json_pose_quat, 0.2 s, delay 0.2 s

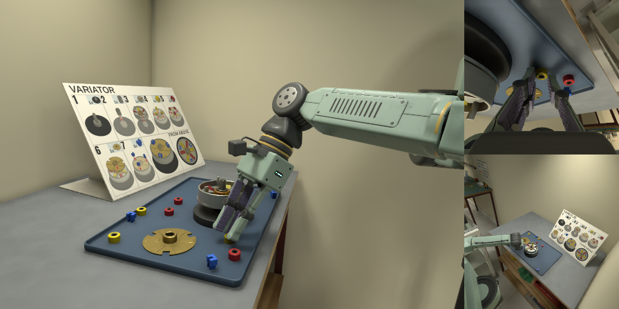R 521 355 34, 23 44 -87, -89 45 -1, 19. Base. Camera 263 764 273, 53 -82 -22, -83 -55 5
{"arm": {"position": [0.521, 0.355, 0.034], "rotation": [0.222, -0.505, 0.824, 0.132], "gripper": 0.019}, "base": [0.000, 0.000, 0.000]}

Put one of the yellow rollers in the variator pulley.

{"arm": {"position": [0.526, 0.357, 0.038], "rotation": [0.142, -0.515, 0.841, 0.086], "gripper": 0.016}}
